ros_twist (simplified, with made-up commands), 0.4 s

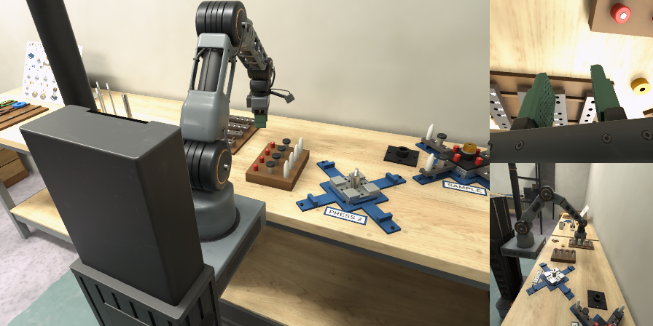R 524 62 964, -1 0 -100, -95 -31 1, 42. Base. Camera -430 -374 1465, 74 40 -54, 45 -89 -5

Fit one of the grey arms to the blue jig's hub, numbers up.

twist: {linear: {x: 0.105, y: 0.248, z: -0.030}, angular: {x: -0.02, y: 0.00, z: -0.41}}
gripper: {position: 0.042}
cmd_vel: {linear: {x: 0.000, y: 0.000}, angular: {z: 0.000}}
